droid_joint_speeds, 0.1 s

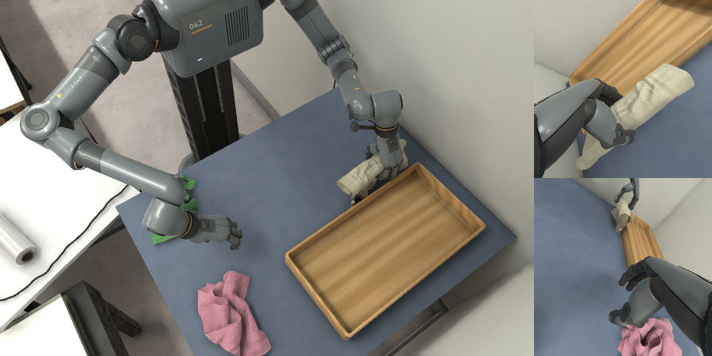R joints 23 75 -34 111 96 -53 -37, 521 -263 919, -1 1 -100, 44 90 1, 50, tips 17 14 124, 27 80 125, 6 80 124, -16 81 121. L joints 20 29 -18 104 26 -92 27, 570 236 907, -27 0 -96, -96 2 27, 43, tips 17 -18 124, 26 -78 125, 6 -77 125, -15 -76 121. Torso joints 700. Base. Camera 942 -365 1938, -43 26 -87, 54 84 -1

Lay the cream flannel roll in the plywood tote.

[0.01, -0.01, 0.00, -0.01, 0.00, 0.00, 0.00, 0.48, 0.000, 0.000, 0.000, 0.000, 0.000, 0.000, 0.000, 0.000, 0.000, 0.000, 0.000, 0.000, 0.00, 0.00, 0.00, -0.01, 0.00, 0.00, 0.00, 0.70, 0.000, 0.000, 0.000, 0.000, 0.000, 0.000, 0.000, 0.000, 0.000, 0.000, 0.000, 0.000, 0.000, 0.033, 0.000, 0.00]
